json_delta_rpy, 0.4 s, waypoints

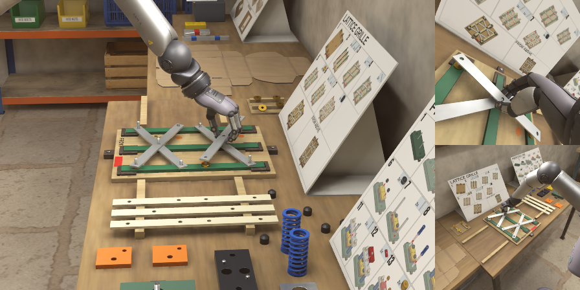R 591 -252 46, 8 12 -99, 80 -60 0, 15, tips 13 24 104, 17 52 105, 3 52 105, -10 52 102. Base. Camera 113 -1562 628, 30 86 -40, 94 -33 1

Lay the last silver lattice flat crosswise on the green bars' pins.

{"arm": {"position": {"x": 0.0, "y": 0.0, "z": -6.0}, "rotation": {"roll": -0.9, "pitch": 0.7, "yaw": 0.5}, "grip": 0.01, "thumb": {"thumb_x": 0.3, "thumb_y": 20.0, "thumb_z": -7.0}, "index": {"index_x": 0.2, "index_y": -10.2, "index_z": -3.1}, "middle": {"middle_x": 0.4, "middle_y": -6.4, "middle_z": -2.7}, "ring": {"ring_x": -0.7, "ring_y": -1.4, "ring_z": 0.1}}, "base": {"forward": 0.0, "left": 0.1, "turn_left": 0.0}}
